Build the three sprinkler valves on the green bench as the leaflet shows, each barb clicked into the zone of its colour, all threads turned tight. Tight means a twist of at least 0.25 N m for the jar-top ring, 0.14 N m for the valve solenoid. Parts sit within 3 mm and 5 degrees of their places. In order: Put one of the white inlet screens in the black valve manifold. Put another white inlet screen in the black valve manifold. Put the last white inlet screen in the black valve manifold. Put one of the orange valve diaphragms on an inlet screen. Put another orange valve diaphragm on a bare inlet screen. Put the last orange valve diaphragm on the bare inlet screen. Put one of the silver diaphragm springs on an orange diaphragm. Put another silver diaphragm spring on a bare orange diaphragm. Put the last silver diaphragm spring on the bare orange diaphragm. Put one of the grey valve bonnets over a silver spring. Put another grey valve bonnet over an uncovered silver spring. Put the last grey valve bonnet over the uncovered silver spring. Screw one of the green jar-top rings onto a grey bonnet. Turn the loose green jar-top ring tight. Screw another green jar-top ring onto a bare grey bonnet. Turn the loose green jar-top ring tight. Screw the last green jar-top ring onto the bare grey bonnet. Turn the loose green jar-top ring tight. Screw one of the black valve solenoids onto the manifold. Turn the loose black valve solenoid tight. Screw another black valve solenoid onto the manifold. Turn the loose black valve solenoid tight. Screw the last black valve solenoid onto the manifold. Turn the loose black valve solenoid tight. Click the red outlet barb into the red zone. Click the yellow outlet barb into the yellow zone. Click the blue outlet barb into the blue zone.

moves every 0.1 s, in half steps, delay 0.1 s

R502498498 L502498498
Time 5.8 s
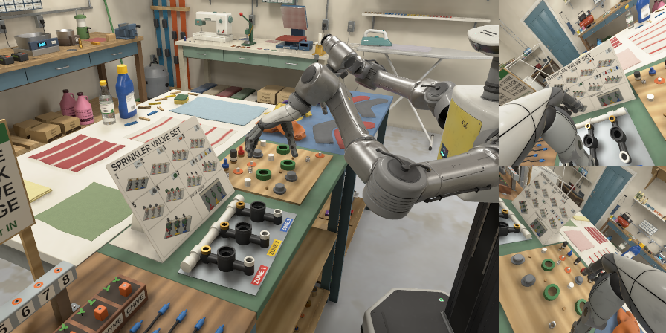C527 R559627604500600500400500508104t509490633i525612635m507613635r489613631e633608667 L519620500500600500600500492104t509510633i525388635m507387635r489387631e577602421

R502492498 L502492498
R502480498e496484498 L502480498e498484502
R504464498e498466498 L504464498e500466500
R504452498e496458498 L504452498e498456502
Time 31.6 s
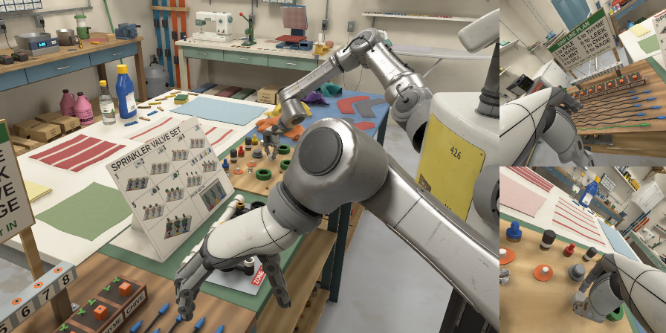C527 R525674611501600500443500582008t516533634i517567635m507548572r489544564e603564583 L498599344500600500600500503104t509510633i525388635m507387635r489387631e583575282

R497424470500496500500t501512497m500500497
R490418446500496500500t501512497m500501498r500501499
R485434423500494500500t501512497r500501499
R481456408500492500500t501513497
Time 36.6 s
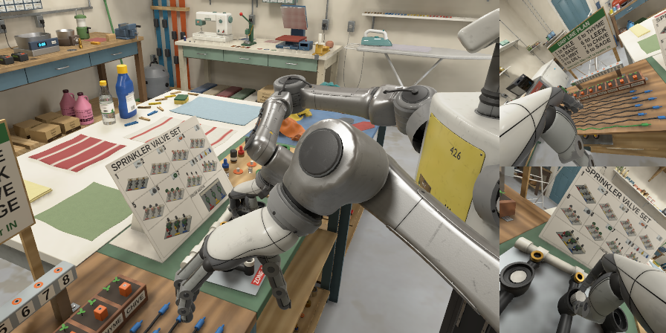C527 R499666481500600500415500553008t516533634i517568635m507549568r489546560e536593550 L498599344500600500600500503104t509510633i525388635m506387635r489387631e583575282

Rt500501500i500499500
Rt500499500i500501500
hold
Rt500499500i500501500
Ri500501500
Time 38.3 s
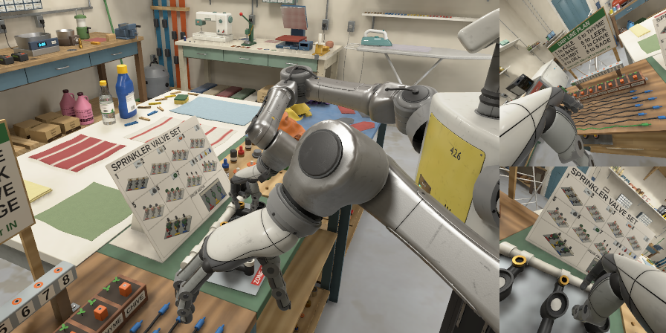C527 R500658491500600500418500557017t515527634i517575635m507546579r489544571e541587556 L498599343500600500600500503104t509510633i525388635m507387635r489387631e583575282

R514494611500514500500
R515498609500514500500
R515498607500514500500
R515498607500514500500
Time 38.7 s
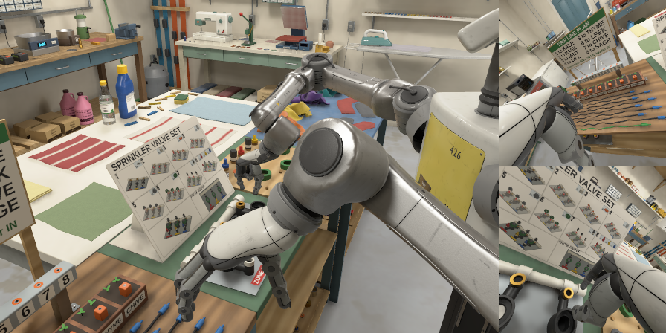C527 R503657515500600500424500565019t515526634i517576635m507547580r489544571e559580571 L498599344500600500600500503104t509510633i525388635m507387635r489387631e583575282

R515498609500514500500
R515498609501514501500
R515498607501514501500
R515498607500514500500
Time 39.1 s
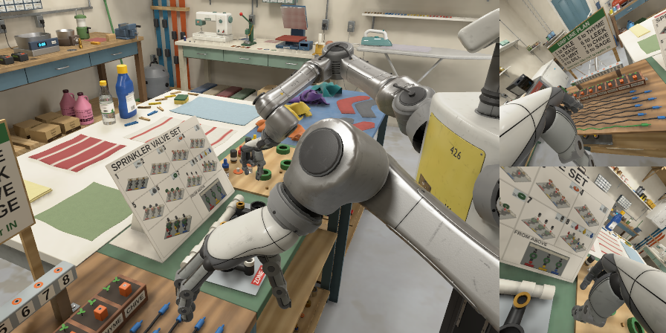C527 R506657539500600500432500573019t515526634i517576635m507547580r489544571e577573579 L498599344500600500600500503104t509510633i525388635m507387635r489387631e583575282

R514498608500514500500
R515498607501514501500
R517498608503514500500
R515498607500514500500
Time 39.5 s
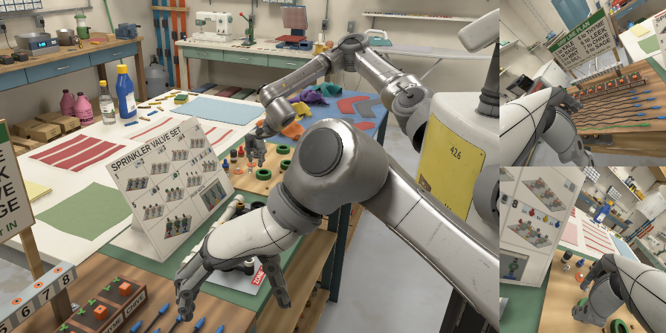C527 R509657563500600500440500580019t515526634i517576635m507547580r489544571e591567582 L498599344500600500600500503104t509510633i525388635m507387635r489387631e583575282

R515498607500514500500
R515498607501514501500
R515496607501514501500
R515496607501514501500
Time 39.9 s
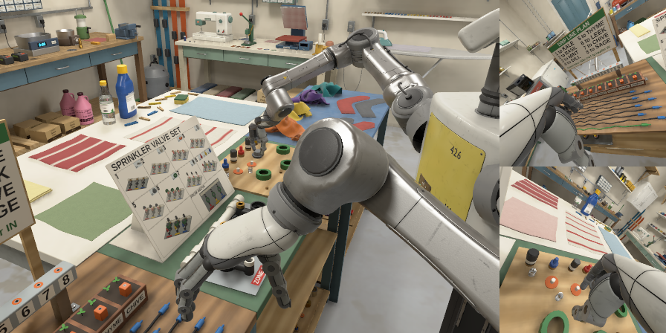C527 R512657587500600500449500586019t515526634i517576635m507547580r489544571e598564582 L498599344500600500600500503104t509510633i525388635m507387635r489387631e583575282

R515498607501514501500
R517498605501514501500
R515498607501514501500
R515498607501514501500
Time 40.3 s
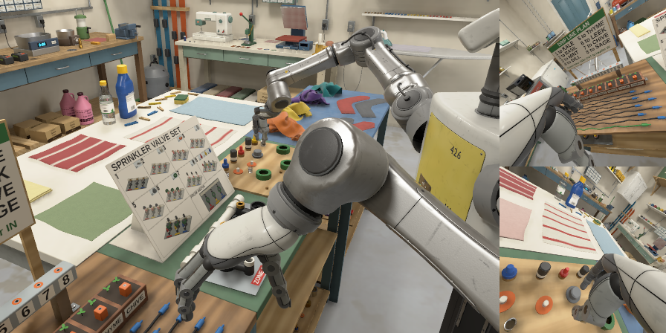C527 R514657611500600500458500591019t515526634i517576635m507547580r489544571e601563583 L498599344500600500600500503104t509510633i525388635m507387635r489387631e583575282

R514500605501514501500
R515504604503514500500
R516510598503512500500e470524501
R513520584501510501500e467530500
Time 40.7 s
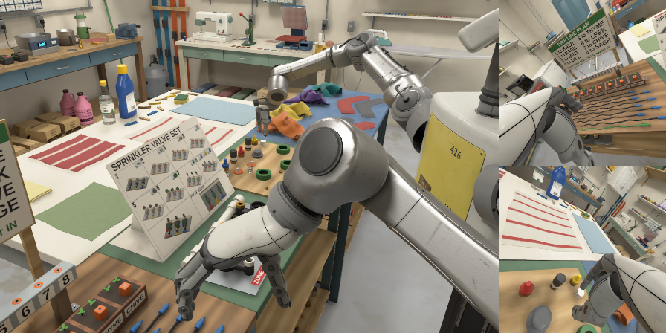C527 R518658635501600500468500595019t515526634i517576635m507547580r489544571e599567583 L498599344500600500600500503104t509510633i525388635m507387635r489387631e583575282

R508528561501508501500
R508542534501506501500
R504536513
R501518501
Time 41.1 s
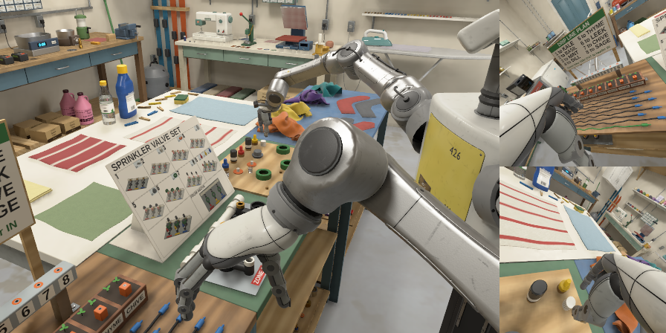C527 R519666647500600500473500596019t515526634i517576635m507547580r489544571e593574583 L498599344500600500600500503104t509510633i525388635m507387635r489387631e583575282

hold
R502498496
hold
hold
